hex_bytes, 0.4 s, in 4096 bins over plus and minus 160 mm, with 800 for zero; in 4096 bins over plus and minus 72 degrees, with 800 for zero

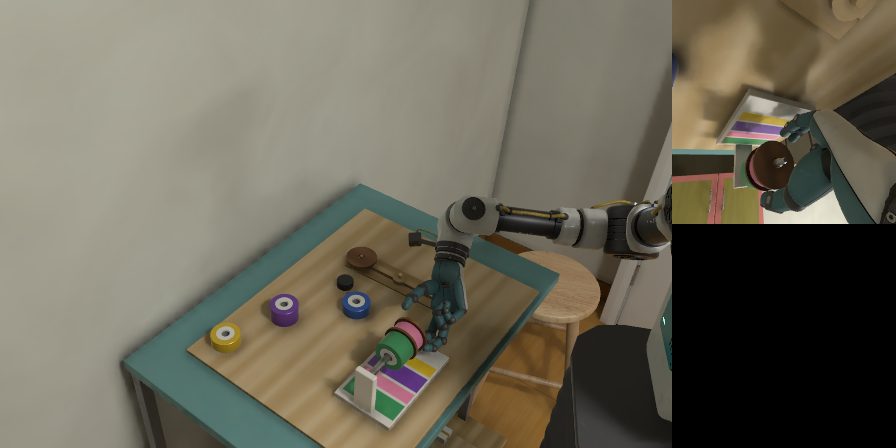R 162 927 872, -62 2 -78, 39 87 -29, 76, tips 15 1 124, 24 92 126, 7 93 125, -10 40 65, -21 39 59. Base. Camera 1021, 1 62 78, 100 -2 0

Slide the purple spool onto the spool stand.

A186257D87276E34B233D8008008008008008008008008008007FF812800800800800800800
